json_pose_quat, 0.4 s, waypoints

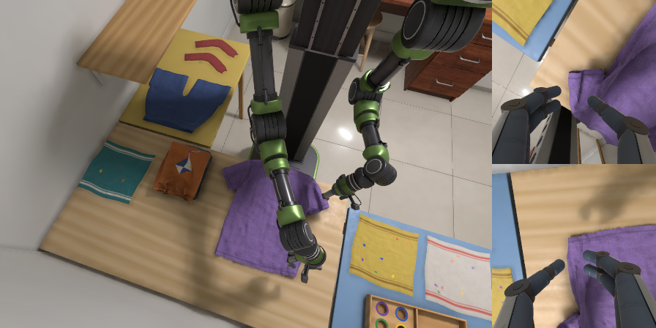R 637 132 150, 21 0 -98, 0 -100 0, 26, tips 0 -22 145, 12 21 147, -12 21 146. L 354 207 139, 0 0 -100, 50 -86 0, 39, tips 0 29 145, 12 -27 146, -12 -27 146. Base. Camera 727 -52 1081, -39 -11 -91, -30 95 1
{"right": {"position": [0.637, 0.132, 0.150], "rotation": [0.001, -0.995, 0.001, -0.104], "gripper": 0.026, "thumb": [0.000, -0.022, 0.145], "index": [0.012, 0.021, 0.147], "middle": [-0.012, 0.021, 0.146]}, "left": {"position": [0.354, 0.207, 0.139], "rotation": [0.000, 0.965, 0.261, -0.003], "gripper": 0.039, "thumb": [0.000, 0.029, 0.145], "index": [0.012, -0.027, 0.146], "middle": [-0.012, -0.027, 0.146]}, "base": [0.000, 0.000, 0.000]}

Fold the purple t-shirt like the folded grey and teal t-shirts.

{"right": {"position": [0.637, 0.133, 0.099], "thumb": [0.000, -0.023, 0.145], "index": [0.012, 0.022, 0.146], "middle": [-0.012, 0.022, 0.146]}, "left": {"position": [0.353, 0.207, 0.088]}}
